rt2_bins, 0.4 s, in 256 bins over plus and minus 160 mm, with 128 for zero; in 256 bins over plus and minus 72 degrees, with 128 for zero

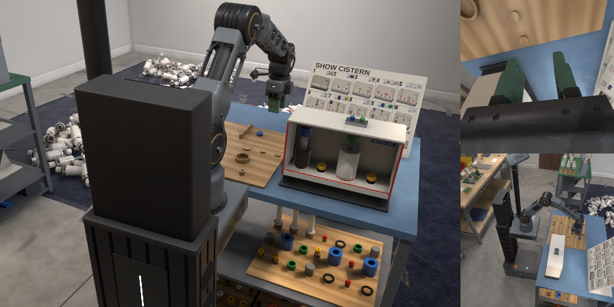R 551 -76 174, -1 -1 -100, 99 -12 0, 41. Base. Camera -730 -365 701, 83 29 -48, 35 -94 3

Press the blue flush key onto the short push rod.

0 169 165 82 128 128 128 145 128 128 128
